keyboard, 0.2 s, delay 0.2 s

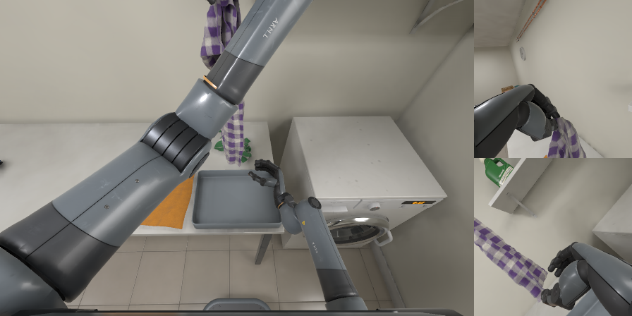R 69 617 436, -87 0 49, 49 0 87, 35, tips 17 20 124, 26 71 125, 6 71 125, -15 71 121. L -36 112 529, -8 82 57, 91 30 -30, 0, tips 15 -44 121, 24 -57 125, 6 -52 123, -13 -50 121. Base. Head 0 52. Camera 1684, 0 78 62, 100 0 0

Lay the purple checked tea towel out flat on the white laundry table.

R> a19 w12 x8
